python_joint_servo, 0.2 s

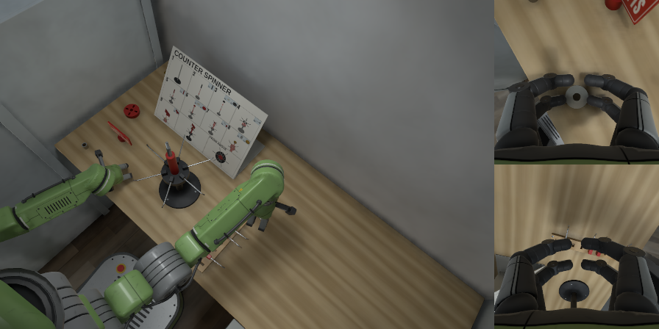R joints 15 -1 57 49 129 130 -73, 529 -339 987, 1 -8 -100, -98 -17 0, 11, tips 18 -14 131, 18 14 131, -18 14 130, -18 -14 130. L joints -22 -27 28 85 124 95 -41, 400 193 831, 28 37 -88, 79 -61 0, 12, tips 18 17 128, 18 -11 127, -18 -23 131, -18 24 131. Torso joints 840. Base. Camera 224 -389 1938, 40 17 -90, 54 -84 8
right.servo_j([0.264, -0.015, 0.991, 0.859, 2.244, 2.263, -1.275])
right.gripper.move(0.011)
right.move_thumb(0.018, -0.014, 0.131)
right.move_index(0.018, 0.014, 0.131)
right.move_middle(-0.018, 0.014, 0.130)
right.move_ring(-0.018, -0.014, 0.130)
left.servo_j([-0.376, -0.464, 0.482, 1.489, 2.164, 1.659, -0.715])
left.gripper.move(0.012)
left.move_thumb(0.018, 0.017, 0.128)
left.move_index(0.018, -0.011, 0.127)
left.move_middle(-0.018, -0.023, 0.131)
left.move_ring(-0.018, 0.024, 0.131)
torso.move(0.840)
base.move(0.000, 0.000, 0.000)

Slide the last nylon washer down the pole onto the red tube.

right.servo_j([0.263, -0.014, 0.991, 0.859, 2.244, 2.263, -1.275])
left.servo_j([-0.376, -0.465, 0.483, 1.490, 2.163, 1.660, -0.716])
left.gripper.move(0.023)
left.move_thumb(0.018, 0.020, 0.131)
left.move_index(0.018, -0.019, 0.131)
left.move_middle(-0.018, -0.018, 0.131)
left.move_ring(-0.018, 0.018, 0.130)
